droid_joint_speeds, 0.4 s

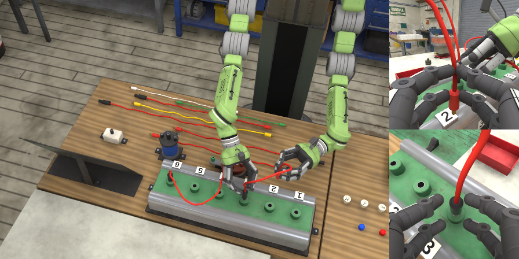R joints -6 33 32 26 46 -64 65, 783 -22 967, 55 45 -70, 63 -77 1, 24, tips 19 -20 147, 18 20 147, -18 19 147, -18 -19 146. L joints 6 5 24 57 109 -55 9, 701 84 995, 76 -65 0, -65 -76 1, 0, tips 19 9 145, 18 -7 144, -18 -11 146, -18 13 146. Torso joints 767. Base. Camera 1533 68 2252, -58 -20 -79, -29 96 -2

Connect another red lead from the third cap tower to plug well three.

[0.00, 0.00, 0.00, 0.00, 0.00, 0.00, 0.00, 0.93, 0.000, 0.018, 0.000, 0.000, -0.020, 0.000, 0.000, -0.017, 0.000, 0.000, 0.017, 0.000, 0.00, 0.00, 0.00, 0.00, 0.00, 0.00, 0.00, 1.00, 0.000, 0.000, 0.000, 0.000, 0.000, 0.000, 0.000, 0.000, 0.000, 0.000, 0.000, 0.000, 0.000, 0.000, 0.000, 0.000]
